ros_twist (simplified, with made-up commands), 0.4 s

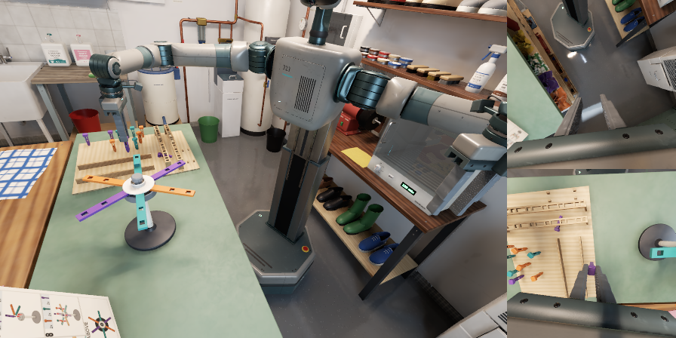R 632 -419 1102, 0 0 -100, 57 82 0, 17. L 362 552 1273, -1 1 -100, -70 71 1, 44. Base. Camera 912 448 1595, -63 -49 -60, -67 74 10

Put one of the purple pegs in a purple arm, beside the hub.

right_twist: {linear: {x: -0.009, y: 0.267, z: 0.087}, angular: {x: 0.00, y: 0.01, z: 0.64}}
right_gripper: {position: 0.009}
left_twist: {linear: {x: 0.000, y: 0.001, z: -0.001}, angular: {x: 0.00, y: 0.00, z: 0.00}}
left_gripper: {position: 0.044}
cmd_vel: {linear: {x: 0.000, y: 0.000}, angular: {z: 0.000}}
